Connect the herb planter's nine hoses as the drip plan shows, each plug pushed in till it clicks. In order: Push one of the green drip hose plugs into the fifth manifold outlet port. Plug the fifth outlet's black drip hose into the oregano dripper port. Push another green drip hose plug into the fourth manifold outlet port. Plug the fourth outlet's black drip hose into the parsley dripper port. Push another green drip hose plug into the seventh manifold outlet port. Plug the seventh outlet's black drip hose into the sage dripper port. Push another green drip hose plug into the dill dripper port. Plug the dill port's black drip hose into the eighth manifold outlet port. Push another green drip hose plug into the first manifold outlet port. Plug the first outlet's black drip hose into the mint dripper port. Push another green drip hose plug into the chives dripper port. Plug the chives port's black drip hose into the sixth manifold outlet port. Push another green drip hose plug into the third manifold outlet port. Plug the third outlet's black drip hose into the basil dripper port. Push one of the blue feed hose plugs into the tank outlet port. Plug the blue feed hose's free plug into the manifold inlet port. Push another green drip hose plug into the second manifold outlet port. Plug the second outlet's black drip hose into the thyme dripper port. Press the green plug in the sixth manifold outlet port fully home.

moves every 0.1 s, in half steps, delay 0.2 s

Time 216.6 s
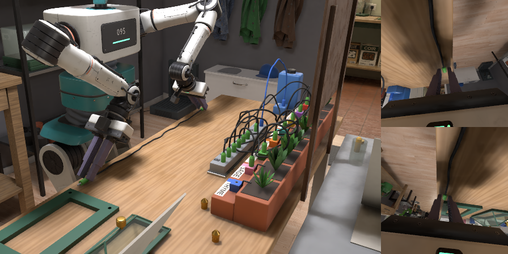C522 R431634477464570439586501449020e419541470 L517634626535571561413500550020e520536634

hold
hold
hold
R500500500500498500480 L500500500500500500480
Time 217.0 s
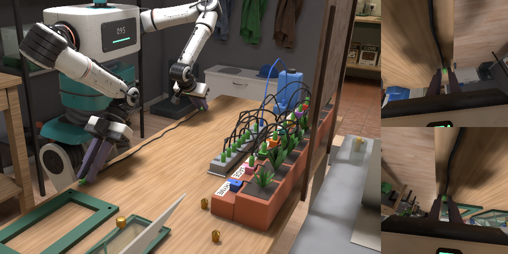C522 R431635476464571439586501450020e417543469 L517634627535571561413500550020e520536635

hold
hold
hold
hold
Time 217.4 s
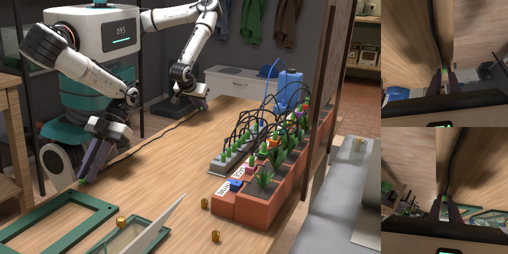C522 R431635476464571439587501450020e417543469 L517635627535571561413500550013e520537635

hold
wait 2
R500492500500502497500 L498490499497498500500
R499480502502504494500 L500480497493496499500
R500460503506508489500 L499462494488492496500
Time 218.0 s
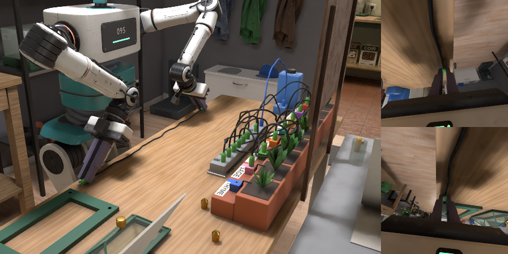C522 R431635476464571439587501450012e417543469 L517635627535571561413500550012e520537635

R505442504508510483500 L496444492484486495500
R509428502509512479500 L497428488478484495500
R512420501509514479500 L500422484475482493500e481442564
R522420497510516477500 L506420477475480493500e477446558
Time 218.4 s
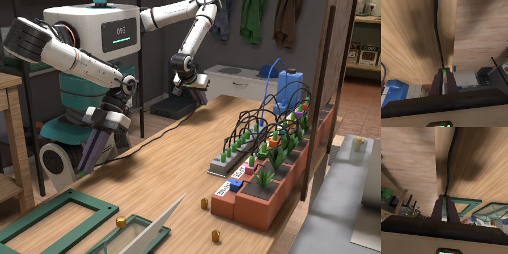C522 R432624477469577445583494445011e402538467 L517624625533576556410508542012e519527645

R537422491510516477500 L513422467475480493500e479458550
R554422484510516477500 L522424456475480493500e481464541
R564422480510516475500 L527426450472480493500e479470530
R570424479510516475500 L529424447472480493500
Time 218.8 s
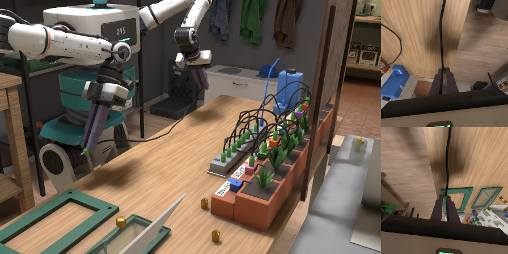C522 R436609476476585454576486436011e391535467 L518609620530584545406519528012e515519655

R570424479510516475500 L530424445473480492500
R573424479510516475500e508470509 L532424446473480492500
R573426479511514473500 L532424444472480493500
R573426479511514473500 L530426442471480492500
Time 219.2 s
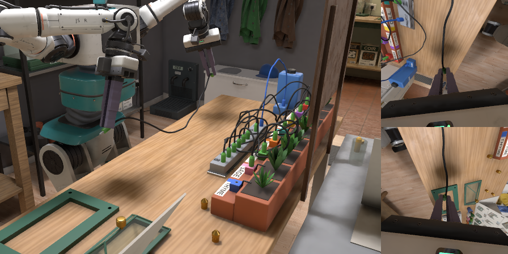C522 R451592472488592463564479426011e390531469 L524592609529590532404528508012e511513660

R576430478511516473500 L530432439472480491500
R583444479511516473500 L526444431472480491500e488480480
R589460478511516473500 L523460422471480492500e489484471
R596478479509516472500 L518476412471480492500e497492462
